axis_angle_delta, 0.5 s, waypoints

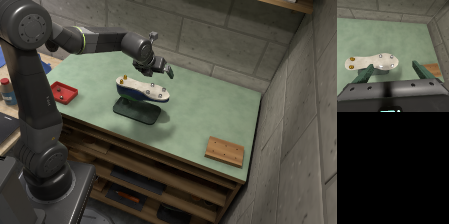R 461 -299 293, 52 -29 -80, -23 -95 20, 110. Base. Camera -413 -366 962, 71 0 -71, 12 -98 13

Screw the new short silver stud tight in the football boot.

done
